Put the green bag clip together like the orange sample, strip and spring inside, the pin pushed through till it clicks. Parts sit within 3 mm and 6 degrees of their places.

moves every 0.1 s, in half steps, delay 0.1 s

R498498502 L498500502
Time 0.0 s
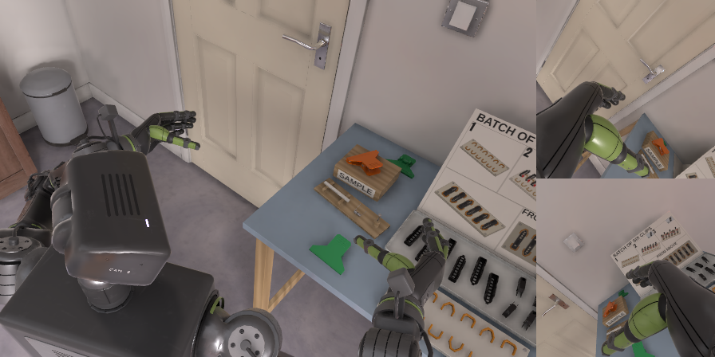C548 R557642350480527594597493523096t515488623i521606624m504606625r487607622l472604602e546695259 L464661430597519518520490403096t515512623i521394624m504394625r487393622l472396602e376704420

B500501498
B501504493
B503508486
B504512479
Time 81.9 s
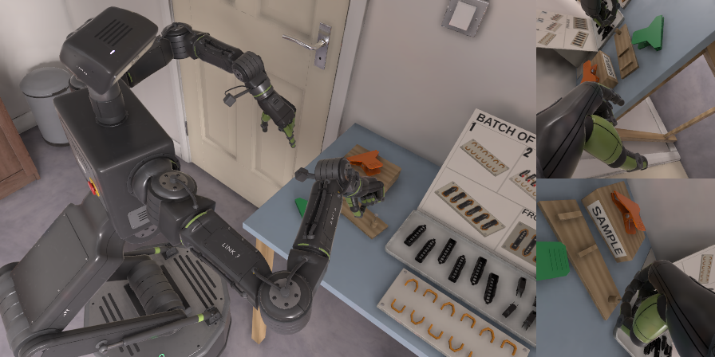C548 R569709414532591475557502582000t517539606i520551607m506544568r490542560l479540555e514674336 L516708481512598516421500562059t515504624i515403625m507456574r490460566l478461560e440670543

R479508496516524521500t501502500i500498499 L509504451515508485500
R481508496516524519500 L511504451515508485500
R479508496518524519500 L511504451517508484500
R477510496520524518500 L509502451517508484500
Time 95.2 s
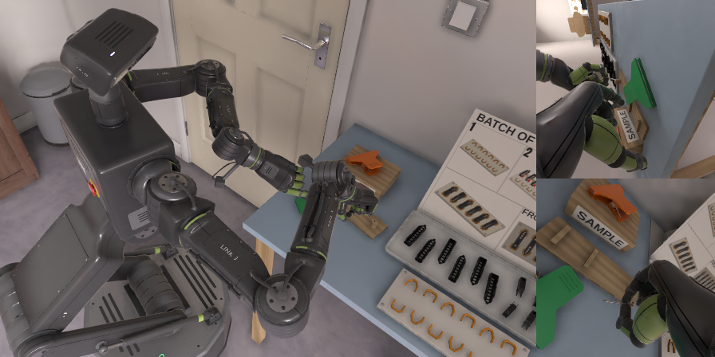C548 R561713413506599487581503558000t517537606i519551607m507545564r490542558l478541552e513674335 L527712442561564548438500579059t515504624i515403625m507456574r490460566l478461560e464680512

R478510494524522516500 L503496493
R479510496525522515500 L503500493
R476512495525522515500 L503502495
R476512493525522513500 L501504496
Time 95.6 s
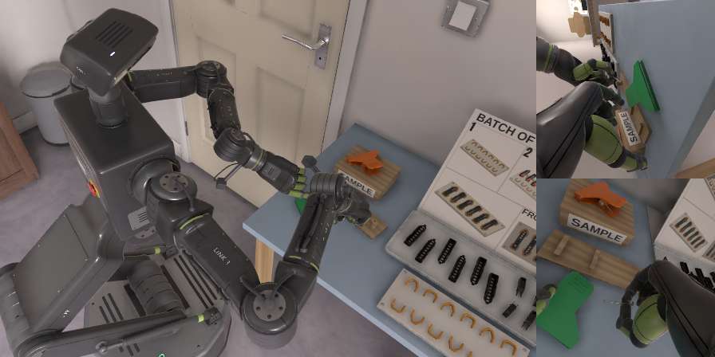C548 R556716413492600506590504544000t517537606i519551607m507545564r490542558l478541552e507673330 L528712441561564548438500579059t515504624i515403625m507456574r490460566l478461560e465680510

R476512495525522511500 L499504496
R476512495527522511500e462496471 L500504498
R476512493526522509500 L500504498
R476512493526522507500 L500504498
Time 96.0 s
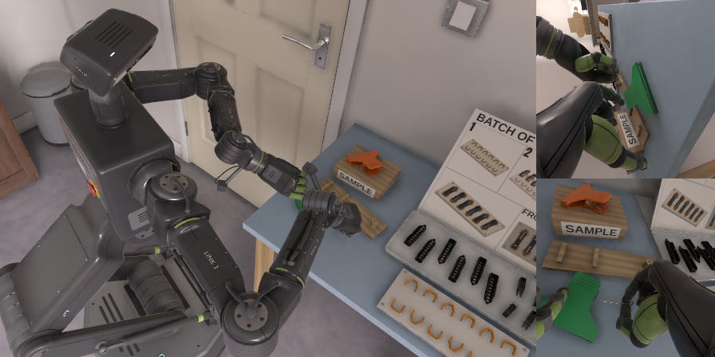C548 R550719412487595528595505529000t517537606i519551607m507545564r490542558l478541552e499671324 L529713440561564548438500579059t515504624i515403625m507456574r490460566l478461560e465681509

R476514495526520507500 L500502500
R485508499515512505500 L500500500
hold
hold
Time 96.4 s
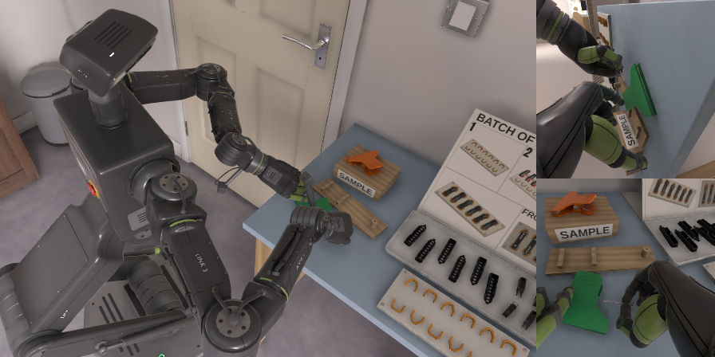C548 R547721411487589543598505519000t517537606i519551607m507545564r490542558l478541552e492670320 L529714439561564547438500579059t515504624i515403625m507456574r490460566l478461560e466681509

R500498500500500500500
hold
L498500502
R500506500498506498500 L498506502500502500500
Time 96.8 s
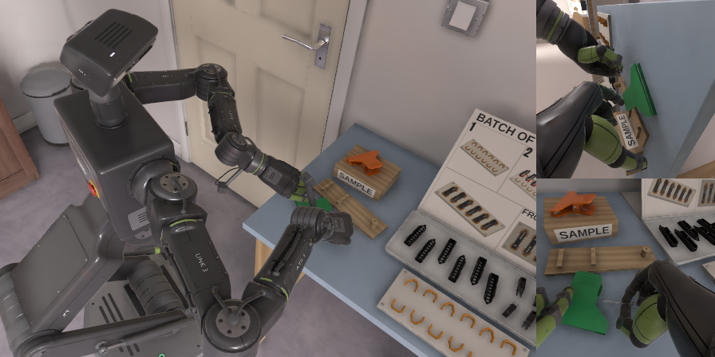C548 R547721411487589543598505519000t517537606i519551607m507545564r490542558l478541552e491670320 L529714439561564547438500579059t515504624i515403625m507456574r490460566l478461560e466681508

R502514498496512499500t502504499r500501499 L498510500
R500516500496510499500 L498512500498502500500
R500512502498508498500 L498514502
R498506509 L498514502
